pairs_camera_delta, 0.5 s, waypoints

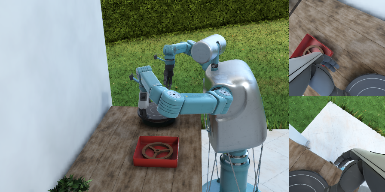R 138 -67 1820, -19 94 -29, 30 33 89, 67, tips 15 6 125, 24 88 126, 6 88 125. L 17 67 1518, 27 43 86, 21 -90 38, 68, tips 15 -5 125, 24 -89 126, 6 -88 126. Base. Camera 800, -6 -92 -38

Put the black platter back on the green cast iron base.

R: position x=+3 y=-37 z=+0 rotation rx=+0.2 ry=-0.1 rz=-0.4 grip=+29 thumb thumb_x=+0 thumb_y=-19 thumb_z=-2 index index_x=+0 index_y=+17 index_z=-1 middle middle_x=+0 middle_y=+18 middle_z=+0 | L: position x=-8 y=-25 z=-27 rotation rx=+0.1 ry=+0.1 rz=+0.0 grip=+28 thumb thumb_x=+0 thumb_y=+17 thumb_z=-1 index index_x=+0 index_y=-17 index_z=-2 middle middle_x=+0 middle_y=-18 middle_z=+0 | base forward=+0 left=+1 turn_left=+0.0
